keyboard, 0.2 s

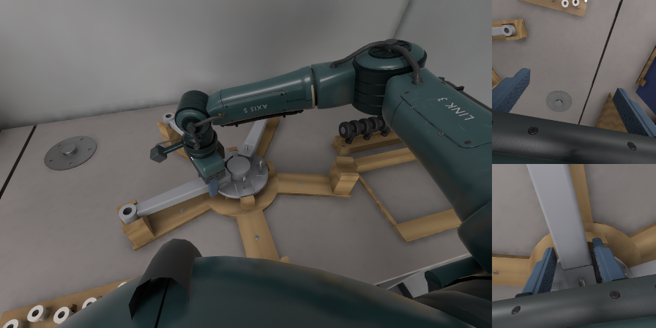R -93 457 335, -2 100 0, -54 -1 84, 48. L -467 102 167, 0 100 0, -97 0 -26, 110. Base. Head -15 49. Camera 526, 0 76 65, 100 0 0

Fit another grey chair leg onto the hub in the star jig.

R> d4 r24 e1
